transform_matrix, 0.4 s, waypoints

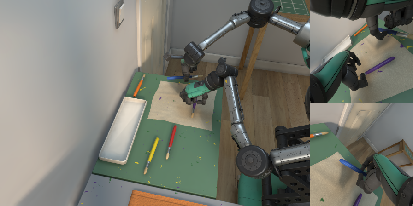R 601 -184 43, -6 5 -100, 26 -96 -7, 2, tips 17 34 106, 19 57 108, 6 45 63, -10 42 56, -22 42 51. L 545 -42 34, -2 0 -100, -100 -1 2, 16, tips 17 -26 107, 17 -68 107, 6 -45 69, -10 -41 61, -22 -40 55. Base. Camera 521 812 834, 15 -71 -69, -97 -23 2
right matrix: 0.963 0.261 -0.063 0.601 0.264 -0.963 0.054 -0.184 -0.047 -0.068 -0.997 0.043; gripper: 0.002; thumb: 0.017 0.034 0.106; index: 0.019 0.057 0.108; middle: 0.006 0.045 0.063; ring: -0.010 0.042 0.056; little: -0.022 0.042 0.051
left matrix: 0.010 -1.000 -0.016 0.545 -1.000 -0.010 -0.001 -0.042 0.001 0.016 -1.000 0.034; gripper: 0.016; thumb: 0.017 -0.026 0.107; index: 0.017 -0.068 0.107; middle: 0.006 -0.045 0.069; ring: -0.010 -0.041 0.061; little: -0.022 -0.040 0.055
base: 0.000 0.000 0.000

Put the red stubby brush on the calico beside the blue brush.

right matrix: 0.754 0.626 -0.199 0.587 0.651 -0.753 0.097 -0.138 -0.089 -0.203 -0.975 0.046; gripper: 0.000; thumb: 0.018 0.038 0.104; index: 0.020 0.051 0.105; ring: -0.011 0.042 0.056
left matrix: 0.001 -1.000 -0.016 0.579 -1.000 -0.001 -0.002 0.088 0.002 0.016 -1.000 0.049; gripper: 0.017; thumb: 0.017 -0.024 0.107; index: 0.017 -0.069 0.107; middle: 0.006 -0.043 0.074; ring: -0.010 -0.040 0.065; little: -0.021 -0.039 0.059
